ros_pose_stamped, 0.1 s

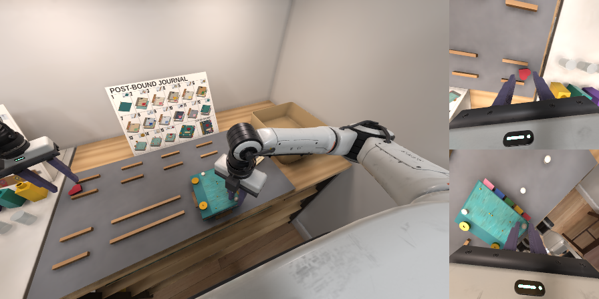R 338 -141 58, 0 0 -100, -81 -58 0, 24. L 589 394 75, 0 0 -100, -36 93 0, 49. Base. Camera 145 -28 528, 64 -24 -73, -35 -94 0
right_pose: {position: {x: 0.3379, y: -0.1407, z: 0.0585}, orientation: {x: -0.889, y: 0.457, z: 0.000, w: 0.001}}
right_gripper: {position: 0.0238}
left_pose: {position: {x: 0.5888, y: 0.3939, z: 0.0748}, orientation: {x: -0.184, y: 0.983, z: 0.000, w: 0.001}}
left_gripper: {position: 0.0485}
base: {forward: 0.0000, left: 0.0000, turn_left: 0.000}

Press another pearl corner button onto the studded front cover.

right_pose: {position: {x: 0.3419, y: -0.1443, z: 0.0765}, orientation: {x: -0.893, y: 0.450, z: 0.000, w: 0.001}}
base: {forward: -0.0001, left: 0.0000, turn_left: 0.000}
